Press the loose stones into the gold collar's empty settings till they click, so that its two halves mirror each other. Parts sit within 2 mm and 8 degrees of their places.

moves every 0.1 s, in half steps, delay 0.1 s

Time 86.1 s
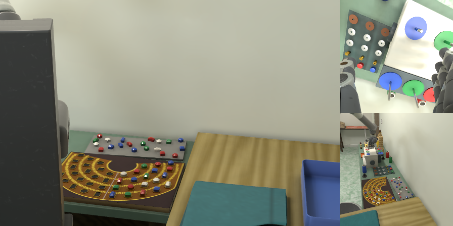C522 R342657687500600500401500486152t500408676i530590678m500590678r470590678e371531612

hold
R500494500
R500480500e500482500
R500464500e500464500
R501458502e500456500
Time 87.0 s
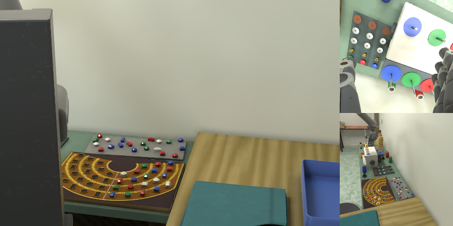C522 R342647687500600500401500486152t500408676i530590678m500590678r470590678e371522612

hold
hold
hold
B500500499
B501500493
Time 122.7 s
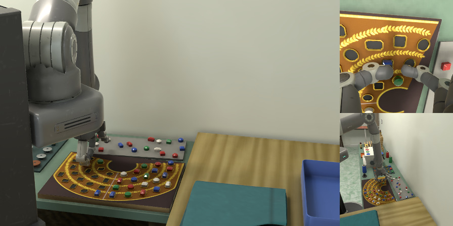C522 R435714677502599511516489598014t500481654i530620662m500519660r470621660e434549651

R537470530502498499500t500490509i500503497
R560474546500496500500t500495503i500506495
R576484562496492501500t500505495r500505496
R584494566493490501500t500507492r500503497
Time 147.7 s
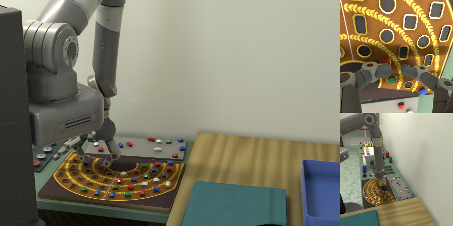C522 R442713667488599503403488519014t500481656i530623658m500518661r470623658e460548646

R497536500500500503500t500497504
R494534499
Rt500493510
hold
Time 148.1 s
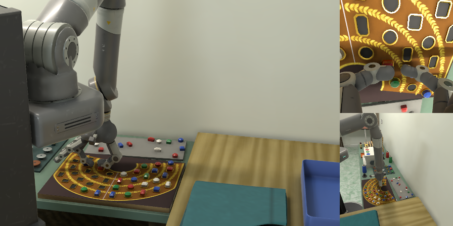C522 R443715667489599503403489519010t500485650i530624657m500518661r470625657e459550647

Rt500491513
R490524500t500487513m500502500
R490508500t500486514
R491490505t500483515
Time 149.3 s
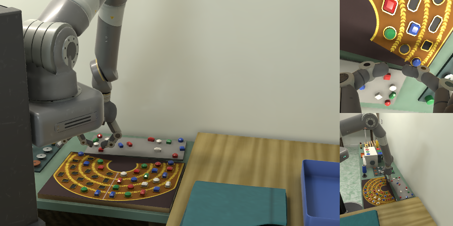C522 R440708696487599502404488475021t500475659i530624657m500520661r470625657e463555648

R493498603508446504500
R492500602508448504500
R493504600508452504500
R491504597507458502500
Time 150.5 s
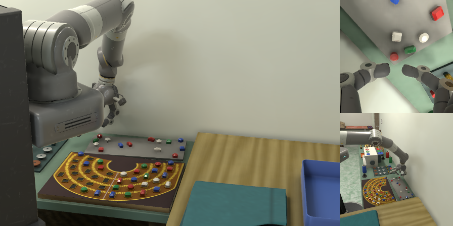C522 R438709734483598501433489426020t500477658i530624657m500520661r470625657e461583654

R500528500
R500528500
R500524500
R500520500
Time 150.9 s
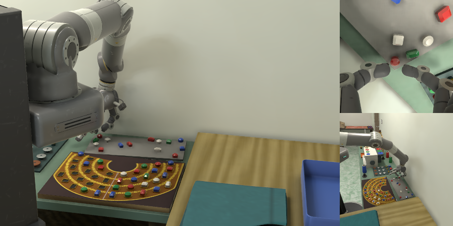C522 R438715734483598501433489426020t500477658i530624657m500520661r470625657e460589654

R502514499
R502508499
hold
hold
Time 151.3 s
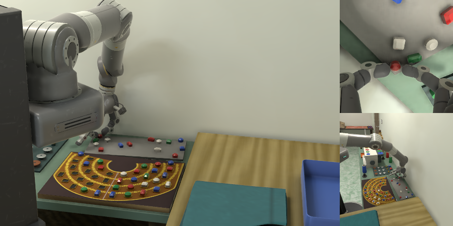C522 R438718734483598502433489426020t500477658i530624657m500520661r470625657e459591654

Rt500503500m500495500
R500500500t500504500m500494500
Rt500504500
Rt500504499m500494499
Rt500500499m500498499
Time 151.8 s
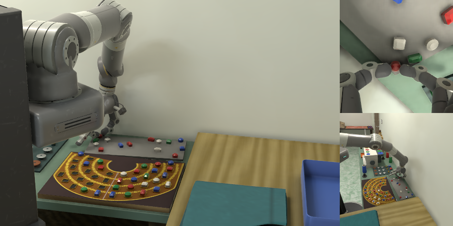C522 R438718734483598502433489426012t500480658i530624657m500515661r470625657e459591654

Ri500498502r500499501
Ri500496504r500498502
R500498500i500495504r500497502
R500492497r500497502
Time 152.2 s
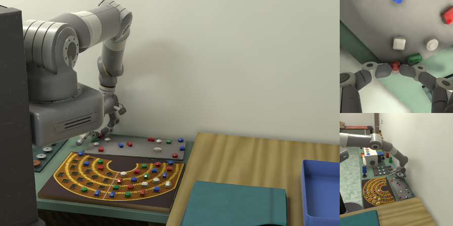C522 R438718734483598502433489426012t500479658i530623658m500515661r470624658e459591654

R500476490t500501500i500497502m500498499
R500464474r500497502
R500464449
R499474422r500498502
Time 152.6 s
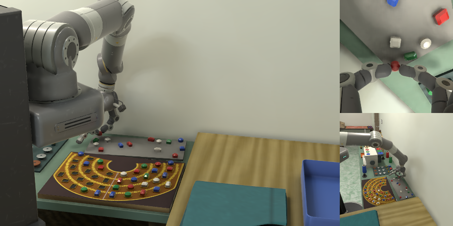C522 R438713732483599502433490426012t500479658i530618662m500515660r470620660e462584654

R499480409
R499482403r500499501
R497484400
R497486400
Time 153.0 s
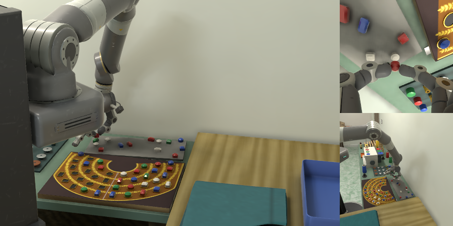C522 R437709713483599502433490426012t500479658i530618662m500515660r470618662e468566649

R498490402
R499494406
R497498423
R499502444
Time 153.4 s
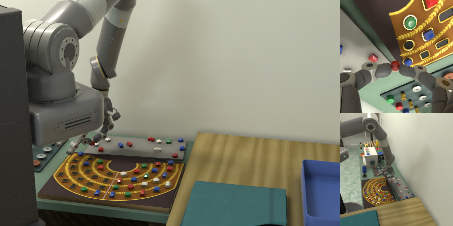C522 R436706689483599502433490426012t500479658i530618662m500515660r470618663e470552644

R499502470
R500502490
hold
R500500500
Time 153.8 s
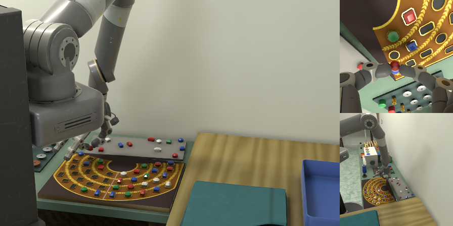C522 R436706684483598502433490426012t500479658i530618662m500515660r470618663e470550643

R500500500
R502514499
R500532497
R499536498
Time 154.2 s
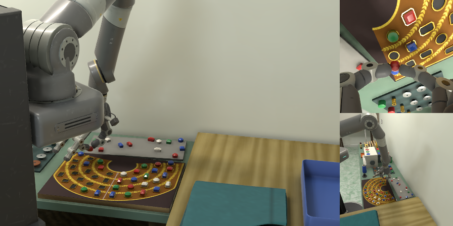C522 R436708684483598502433490426012t500479658i530618662m500515660r470618663e470552644

R499530498
R502520499
R502514499
R501508502
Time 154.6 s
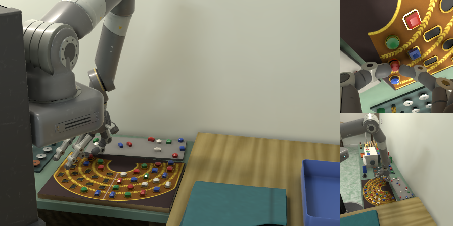C522 R436715683483598501433489426012t500479658i530618662m500515660r470618663e469558646

R500504500m500498499
hold
hold
R499500498m500499500
R499496498t500501500m500499500
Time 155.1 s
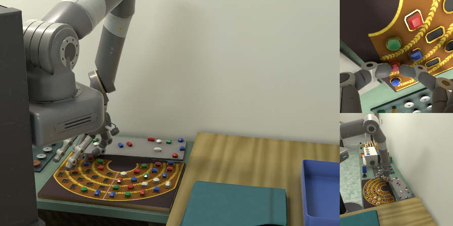C522 R436715683483598502433490426012t500479658i530618662m500515660r470618663e469558646

R500488500t500498500m500501500
R499482498t500497500m500503500
R487484487498498501500m500504500
R477492478495498504500t500500499i500503498m500504500r500504497
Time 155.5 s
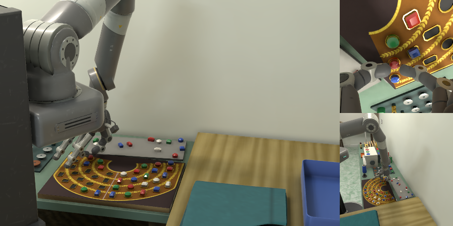C522 R435712682482598501434489426017t500477658i530618662m500517660r470618663e469555645

R482500484t500501500i500505496r500505496
R492506493i500505496r500505495
R497516497t500501500r500504497
R500522500
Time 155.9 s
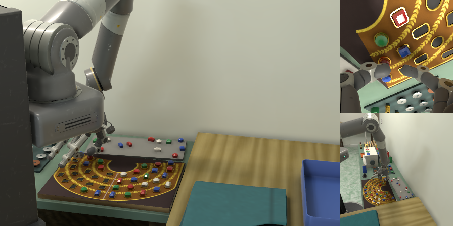C522 R432713680481598500434487426017t500479656i530623658m500519660r470623658e469556646

R499530498i500501499e492524512
R496536495t500499504
R494532492t500497506
R494528489497500503500t500495508r500501499
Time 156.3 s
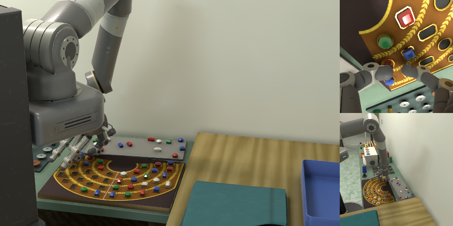C522 R433715681482598501434489426013t500483651i530624657m500519660r470624658e467557647

R493528488t500493510
Rt500491511
R493524488t500490512
R493508488t500489513
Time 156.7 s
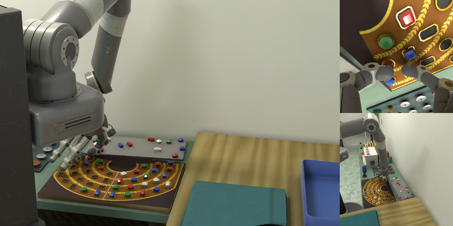C522 R433715681483598502434490426013t500483651i530624657m500519660r470623658e466557647

R494488492t500488514
R500476516t500488513
R512468547496500501500t500490509
R523474576495502497500t500496502
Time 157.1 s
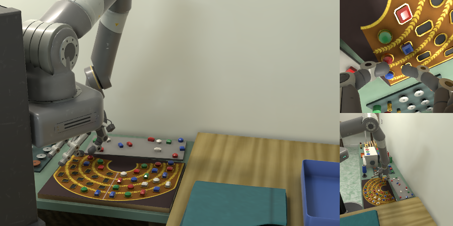C522 R433711683482598500434488426023t500473664i530624657m500519661r470623658e468554646

R528486596495504494500t500505495r500502498
R529494603494504492500t500507493
R528496606494504489500t500506494
R526498602494504489500t500504496
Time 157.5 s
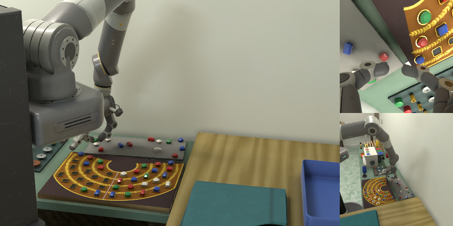C522 R440708704487599496431488428020t500476661i530624657m500519661r470623659e468560647

R525502598495504491500t500502498
R522506582499502493500r500503497
R518508560
R511504532
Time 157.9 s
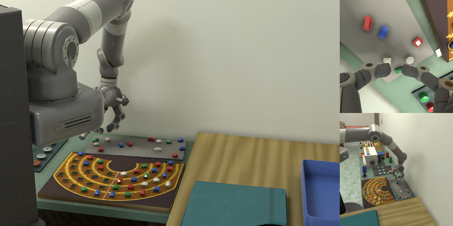C522 R445709723492599492429489430018t500478658i530624657m500519661r470623659e461574653

R503502510502502499500
hold
hold
R502512499
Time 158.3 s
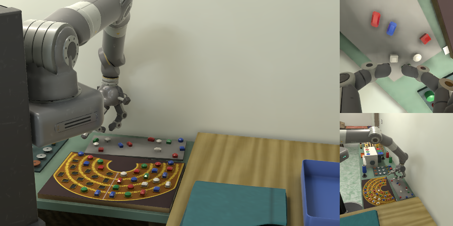C522 R446709726492599493429490431017t500478658i530624657m500519660r470622659e460578654

R502524499
R499530498
R498526501
R500524500
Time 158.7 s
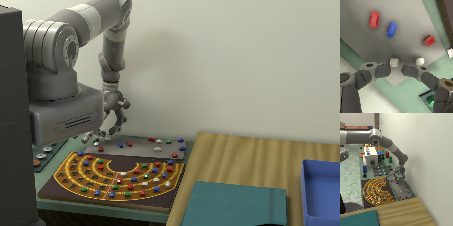C522 R446715726492599493429490431017t500478658i530624657m500519660r470622659e459583654

R502520499
R500514500
R499508498
hold
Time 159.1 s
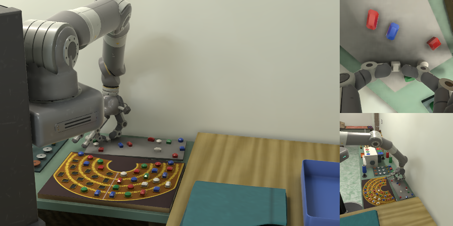C522 R446718726492599493429490431017t500479658i530624657m500519661r470622659e459586655

R500500500
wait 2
Rt500504500m500495500r500502498
Rt500505500
Rm500494500
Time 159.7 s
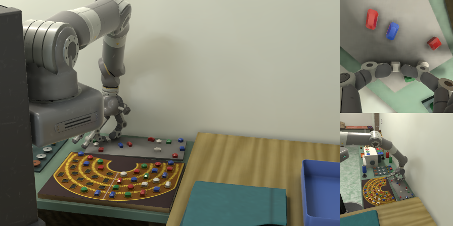C522 R446718726492599493429490431014t500480658i530624657m500517661r470622659e459586655

Rt500504500m500494500
Rt500500499i500499501m500498498
Ri500497503r500501499
Ri500496504
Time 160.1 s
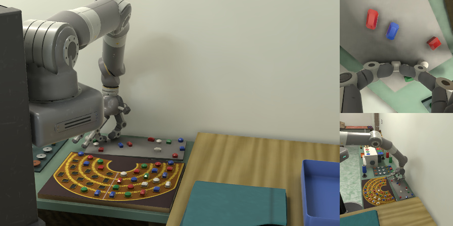C522 R446718726492599493429490431010t500482659i530624657m500515661r470621660e459586655

R500498500t500500499i500495504r500500499
R500492497i500498501m500499500r500501499
R499476486
R495464468500498500500i500499501m500499500
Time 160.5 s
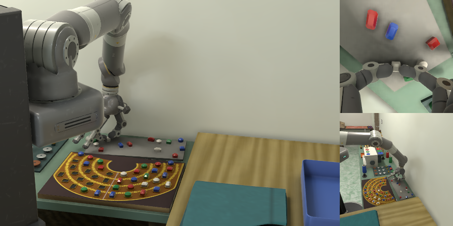C522 R446716724492599493429490431010t500481658i530619661m500515660r470618663e460583654

R491468438500490500500r500503497
R487478410500482500500t500501500
R485484399498476501500
R486486396497474500500
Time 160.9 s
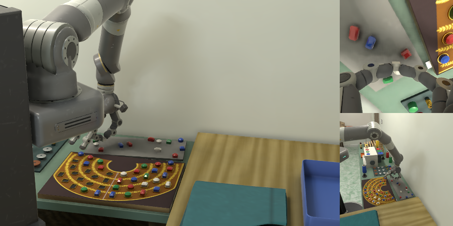C522 R443710707493600493438490422010t500481658i530618662m500515660r470616664e464566651

R484488394497472500500m500498500
R483488396498470501500
R486490396498470501500e490448485
R486490396497472500500m500498499
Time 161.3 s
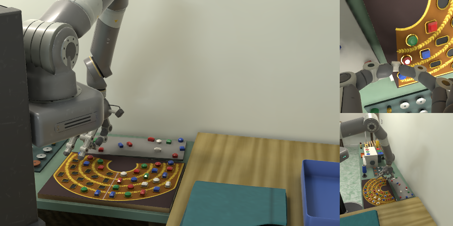C522 R439708687495600492454490412010t500481658i530618663m500515661r470616665e464555647

R484490397497472500500
R483492399499472498500
R484494397499474498500
R484498400498478501500
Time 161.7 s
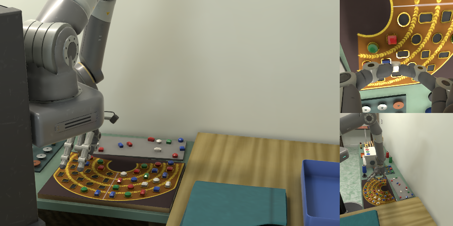C522 R435706661498600491476490403010t500481658i530618663m500515661r470615665e455543645

R489502419498488501500
R492504442
R495502468
hold
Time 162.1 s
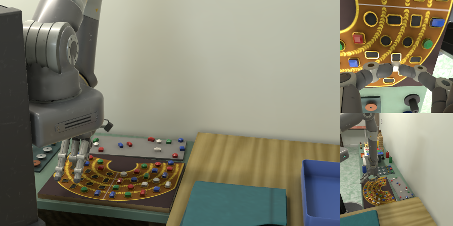C522 R433706648498599490481490402010t500481658i530618663m500515661r470615665e447540645

hold
hold
hold
hold
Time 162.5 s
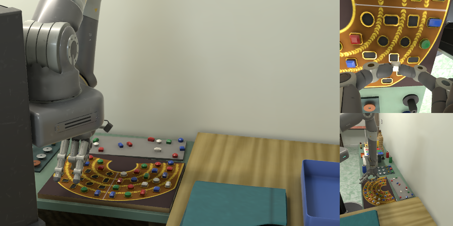C522 R433706648498599490481490402010t500481658i530618663m500515661r470615665e446540645

hold
R497502500
hold
hold
hold
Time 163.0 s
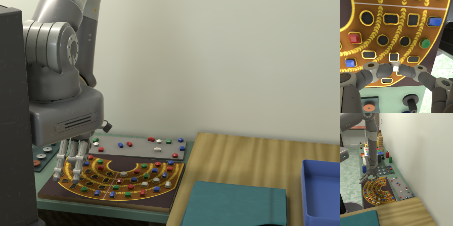C522 R432707648498599490481490402010t500481658i530618663m500515661r470615665e446540646

R501516502500498500500
R501532502
R502534499
R502528499
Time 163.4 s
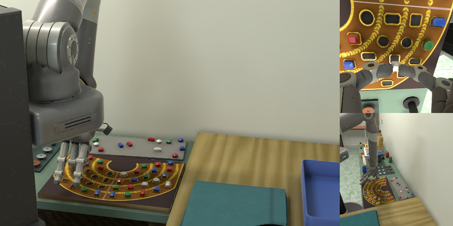C522 R433711648498599490482489402010t500481658i530618663m500515661r470615665e444545648

R500522500
R500514500
R499508498
hold
